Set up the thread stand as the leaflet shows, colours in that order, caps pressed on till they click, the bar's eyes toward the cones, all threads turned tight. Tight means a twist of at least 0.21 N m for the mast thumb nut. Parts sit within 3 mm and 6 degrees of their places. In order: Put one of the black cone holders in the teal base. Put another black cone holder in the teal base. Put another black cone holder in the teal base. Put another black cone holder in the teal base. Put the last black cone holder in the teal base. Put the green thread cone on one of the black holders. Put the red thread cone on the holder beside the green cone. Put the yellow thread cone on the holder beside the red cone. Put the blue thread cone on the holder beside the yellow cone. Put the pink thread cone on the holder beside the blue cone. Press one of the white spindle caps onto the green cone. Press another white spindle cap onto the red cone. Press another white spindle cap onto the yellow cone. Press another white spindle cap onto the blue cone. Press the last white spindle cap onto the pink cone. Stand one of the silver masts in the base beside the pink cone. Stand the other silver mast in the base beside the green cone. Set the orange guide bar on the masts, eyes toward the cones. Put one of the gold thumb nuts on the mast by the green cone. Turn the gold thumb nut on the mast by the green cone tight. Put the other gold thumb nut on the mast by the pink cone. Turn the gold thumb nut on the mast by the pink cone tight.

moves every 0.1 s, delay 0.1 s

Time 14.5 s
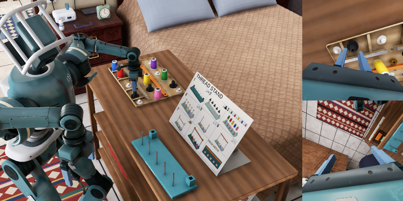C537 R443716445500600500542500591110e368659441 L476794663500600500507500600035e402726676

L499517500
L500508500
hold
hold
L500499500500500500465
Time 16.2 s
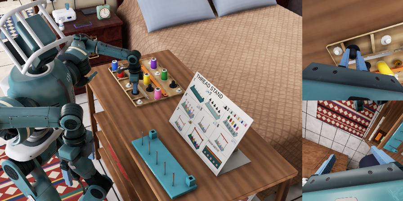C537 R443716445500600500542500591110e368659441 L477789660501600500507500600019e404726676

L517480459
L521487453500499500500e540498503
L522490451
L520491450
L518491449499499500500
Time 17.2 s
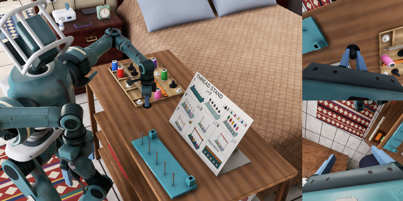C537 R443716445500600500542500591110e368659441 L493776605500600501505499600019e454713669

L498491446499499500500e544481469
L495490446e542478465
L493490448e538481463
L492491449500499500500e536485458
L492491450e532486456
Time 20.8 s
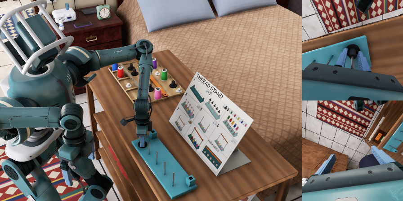C537 R443716445500600500542500591110e368659441 L488797562500600499502501600035e488711631

L500499500
L500493500
L500485500
L500472500
L500462501e495481508
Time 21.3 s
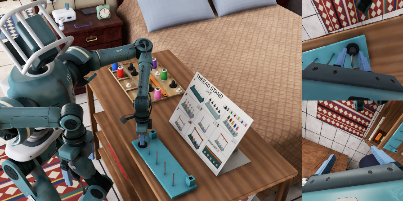C537 R443716445500600500542500591110e368659441 L487788562500600499502501600035e488709633

L500456504
L501456509
L502466519
L502479530501499500500
L503492541501498500500
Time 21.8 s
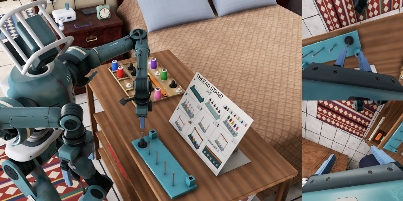C537 R443716445500600500542500591110e368659441 L488770572500600500502500600035e480702644

L504501549500498500500
L504506552500498500500
L504507552501498500500
L503506551501498500500
L503506551501498500500
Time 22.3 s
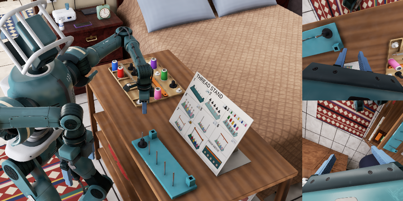C537 R443716445500600500542500591110e368659441 L490772598500600499498501600035e458712667

L504506551501498500500
L504506552500498501500e456520518
L504506552500498500500e458519514
L504506550501498500500e464514510
L504506551501498500500e469511506
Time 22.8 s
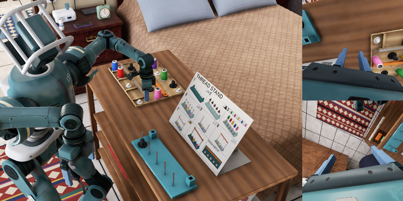C537 R443716445500600500542500591110e368659441 L492776626500600499494501600035e435721676

L504506551501498500500e473509504
L503506552501498500500e475507503
L503505551501498500500e479505502
L504505550500498500500e484504501
L504506551500498500500e490504500
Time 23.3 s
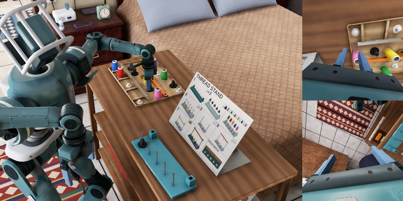C537 R443716445500600500542500591110e368659441 L494779655500600499491501600035e422725677

L504506550501498500500e494502500
L504506547501498500500e497501500
L503507538
L502508528501499500500
L501511516
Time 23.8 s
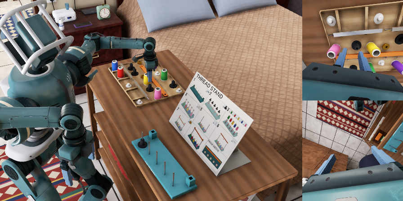C537 R443716445500600500542500591110e368659441 L496783678500600500487500599035e421725677

L501512506
L501508501
L500503500500499500500
hold
hold
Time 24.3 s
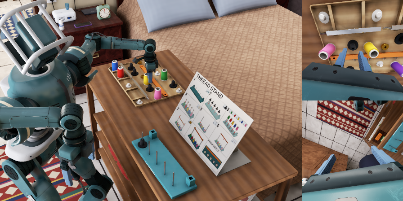C537 R443716445500600500542500591110e368659441 L496786679500600500486500599035e421725677

hold
L500508501500500499500
L500518501
L500526501
L500528501499501499500e503505499
L500523500e502506499
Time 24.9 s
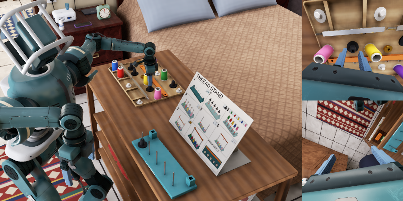C537 R443716445500600500542500591110e368659441 L497795680500600500487500599035e422726677

L500515500500500500500
L500507500
hold
hold
L500500500500500500465
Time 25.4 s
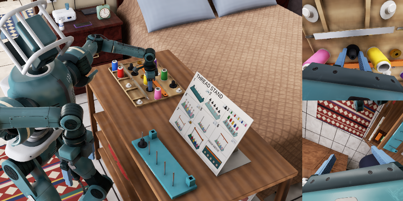C537 R443716445500600500542500591110e368659441 L497800680501600499487501599035e423727677

hold
hold
hold
hold
hold
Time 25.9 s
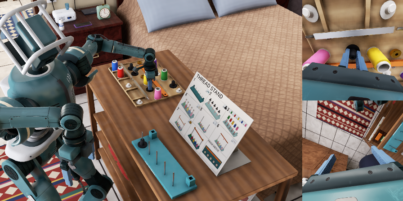C537 R443716445500600500542500591110e368659441 L497800680501600499487501599020e423727677

L500492500
L500482499
L500470497
L500461492e494500500
L500462481
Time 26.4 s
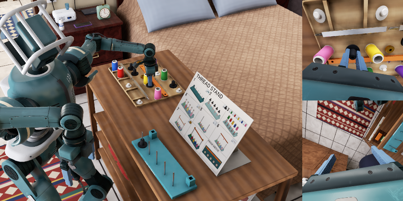C537 R443716445500600500542500591110e368659441 L496788678501600499487501599020e421726677

L500469469500499500500
L500480457
L501489450
L500494447e514499499
L500495446e516499499
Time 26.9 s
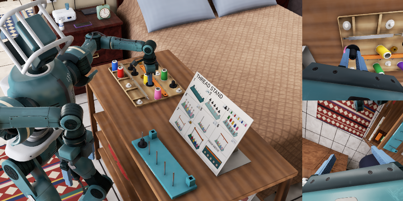C537 R443716445500600500542500591110e368659441 L496778655501600500486500599020e424724677

L500494446e521496498
L500494445499499500500
L500495446
L500495447
L500494446
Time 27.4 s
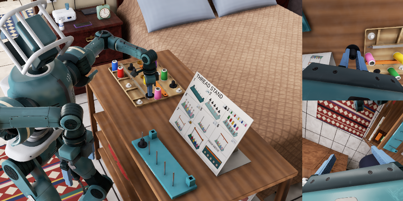C537 R443716445500600500542500591110e368659441 L496775625501600500485500599020e439719675

L501494446
L500494446
L500494446500499500500
L500494446e544478470
L500495447
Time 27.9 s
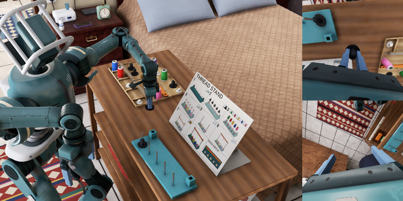C537 R443716445500600500542500591110e368659441 L496771592500600501485499599020e464709662

L501494447499499500500
L500494446
L500494446
L500494446
L500494448e524487451
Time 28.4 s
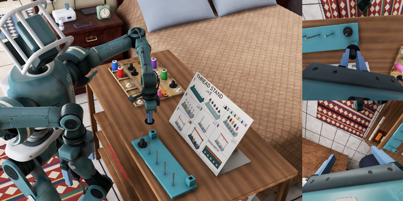C537 R443716445500600500542500591110e368659441 L496768565500600500484500599020e484700638

L500495451
L500500461
L500507473
L501513486499499500500
L500514495
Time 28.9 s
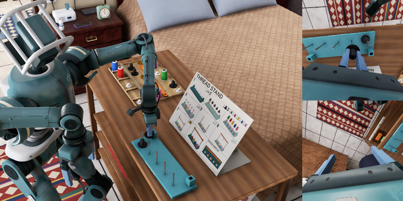C537 R443716445500600500542500591110e368659441 L496770546500600500483500599020e491699620

L500509499500500500500
hold
hold
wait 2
L499505501
L499510501
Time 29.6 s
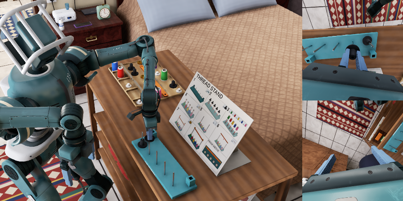C537 R443716445500600500542500591110e368659441 L496773546500600500483500599020e491700619

L499511500
L500511500
L500515500e501503497
L500520500
L500525500
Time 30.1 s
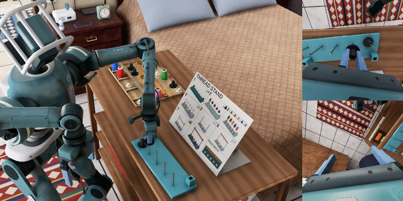C537 R443716445500600500542500591110e368659441 L495781546500600500483500599020e492703618

L500530500
L500529500
L500525501
L500518500
L500511500
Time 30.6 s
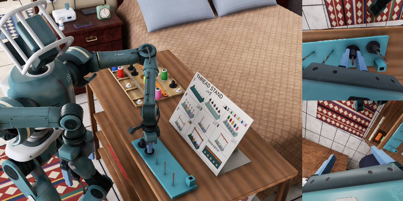C537 R443716445500600500542500591110e368659441 L495795546500600500483500599020e493710616

L500505500
hold
L500500500
hold
L500500500500500500515
hold
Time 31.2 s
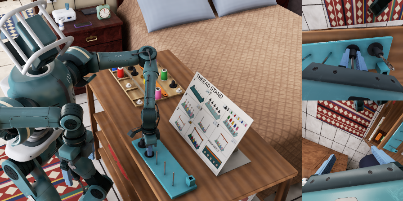C537 R443716445500600500542500591110e368659441 L495797546500600500483500599020e493711615

hold
hold
L500499500
L500493500
L500484500e499489503
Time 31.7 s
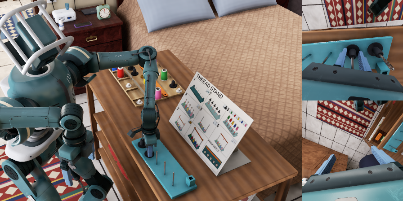C537 R443716445500600500542500591110e368659441 L496795546500600500483500599035e493711615

L500471500e498481506
L500460500
L501455504
L503456511
L506466522
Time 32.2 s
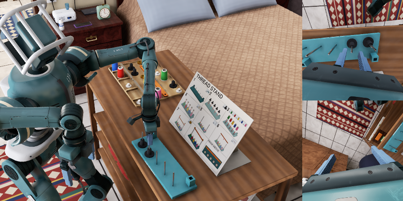C537 R443716445500600500542500591110e368659441 L496775548500600500483500599035e491700622

L508480534
L510493544e484501539
L512501549e480504543
L512505551500501500500e477509542
L513506552e475510539
